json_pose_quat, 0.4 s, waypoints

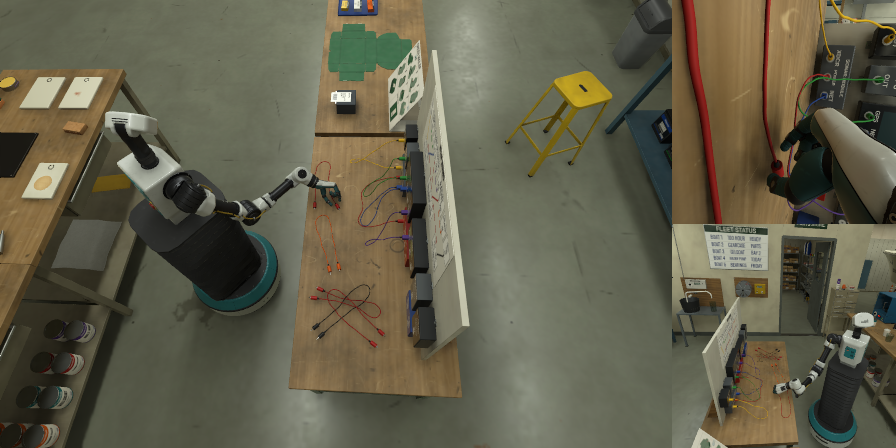R 543 -440 17, -24 -73 -64, 95 -30 -1, 19, tips 15 23 124, 15 71 125, 6 43 74, -10 40 66, -22 39 59. Base. Camera -99 -1139 1562, 31 35 -88, 68 -74 -5
{"arm": {"position": [0.543, -0.440, 0.017], "rotation": [0.247, 0.731, 0.535, -0.343], "gripper": 0.019, "thumb": [0.015, 0.023, 0.124], "index": [0.015, 0.071, 0.125], "middle": [0.006, 0.043, 0.074], "ring": [-0.010, 0.040, 0.066], "little": [-0.022, 0.039, 0.059]}, "base": [0.000, 0.000, 0.000]}

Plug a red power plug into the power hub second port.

{"arm": {"position": [0.547, -0.440, 0.094], "rotation": [0.136, 0.827, 0.498, -0.220], "middle": [0.006, 0.044, 0.074], "little": [-0.021, 0.040, 0.059]}, "base": [0.000, 0.000, 0.001]}
